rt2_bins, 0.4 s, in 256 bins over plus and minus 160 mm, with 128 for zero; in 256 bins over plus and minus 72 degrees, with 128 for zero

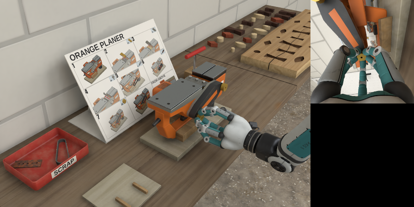R 646 -336 111, 100 -2 0, 2 92 -38, 19, tips 0 -19 147, 16 -6 146, 11 12 146, -9 16 146, -18 -6 146. Base. Camera 237 390 698, 53 -65 -54, -78 -63 0

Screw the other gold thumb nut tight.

0 128 128 128 204 127 128 248 129 129 128 129 128 129 128 129 128 128 128 128 128 128 128 128 128 128
